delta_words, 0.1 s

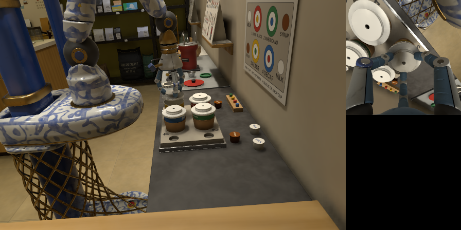R -28 310 869, 0 100 0, -26 0 96, 51, tips 0 -32 146, 30 17 146, -29 17 146. Base. Camera 453, -4 43 90, 100 9 0

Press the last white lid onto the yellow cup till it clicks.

R right 0 tipaway 0 close 15t500510497i487492496m513493496 B500500500
